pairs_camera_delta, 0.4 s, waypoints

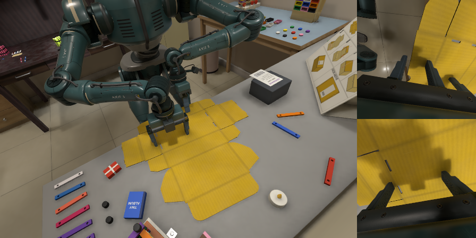R -26 64 611, 14 69 71, 93 -33 14, 110. L 28 -51 719, 22 82 52, 32 44 -83, 43. Base. Camera 1198, -14 -68 -72

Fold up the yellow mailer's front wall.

R: position x=+0 y=+12 z=+15 rotation rx=+0.2 ry=-0.8 rz=+0.9 grip=+1 | L: position x=+5 y=+3 z=-20 rotation rx=-2.3 ry=+0.9 rz=-0.4 grip=+1 | base forward=+0 left=+0 turn_left=+0.0
